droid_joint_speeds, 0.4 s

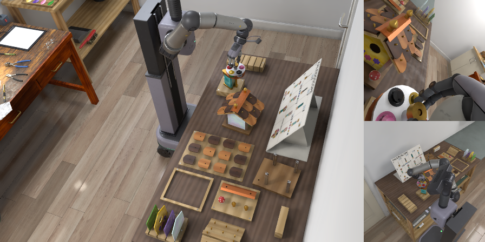R joints 149 12 35 102 -45 -95 159, 412 -123 196, 0 0 -100, -38 -92 0, 19, tips 13 23 104, 20 54 105, 5 56 105, -8 36 47. Torso joints 737. Base. Camera 864 -1493 1527, -33 54 -77, 92 37 -13

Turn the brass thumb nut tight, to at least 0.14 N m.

[0.07, -0.19, -0.21, -0.08, 0.27, 0.06, -0.04, 0.95, 0.000, 0.000, 0.000, 0.000, 0.000, 0.000, 0.000, 0.000, 0.000, 0.000, 0.000, 0.000, 0.000, 0.000, 0.000, 0.000]
